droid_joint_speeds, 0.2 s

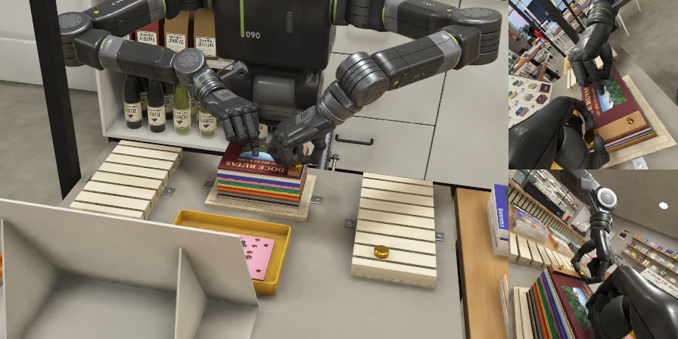R joints 87 35 -90 118 -161 36 -116, 500 61 884, 36 43 -83, 52 64 56, 0, tips 21 44 80, 17 48 125, 6 43 74, -10 40 66, -23 39 60. L joints 108 46 -99 90 121 -58 -44, 534 149 881, 0 0 -100, -19 98 0, 7, tips 25 -31 106, 21 -62 108, 6 -45 63, -10 -43 56, -22 -42 51. Torso joints 183. Camera 1547 304 1531, -82 -19 -54, -24 97 2

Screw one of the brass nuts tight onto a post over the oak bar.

[0.01, 0.00, 0.00, 0.02, 0.01, 0.01, 0.00, 1.00, 0.000, 0.000, 0.000, 0.000, 0.000, 0.000, 0.000, 0.000, 0.000, 0.000, 0.000, 0.000, 0.000, 0.000, 0.000, 0.23, 0.08, -0.27, 0.25, -0.19, 0.33, 0.62, 0.90, 0.001, 0.018, 0.005, -0.004, -0.021, 0.006, 0.000, 0.000, 0.000, 0.000, 0.000, 0.000, 0.000, 0.000, 0.000, -0.004]
